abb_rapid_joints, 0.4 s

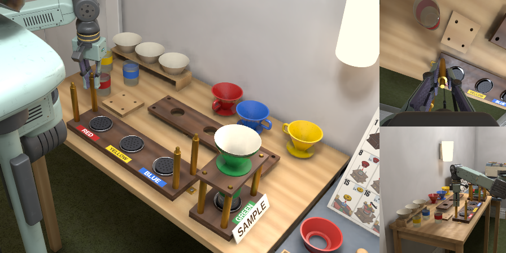R joints -95 103 70 125 68 98 124, 542 181 132, 0 0 -100, 39 -92 0, 16. Torso joints 603. Base. Camera -180 -765 906, 62 48 -62, 65 -76 6
MoveAbsJ [-95.0,102.9,70.3,124.8,68.0,98.2,123.6], vmax, fine, tool0;
g_MoveTo 16.0;
Set_torso [603.3];
Set_base [0.0,0.0,0.0];

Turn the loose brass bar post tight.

MoveAbsJ [-93.1,98.3,67.9,124.7,70.3,103.0,163.7], vmax, fine, tool0;
g_MoveTo 26.2;
Set_torso [602.5];
Set_base [0.1,0.1,0.0];
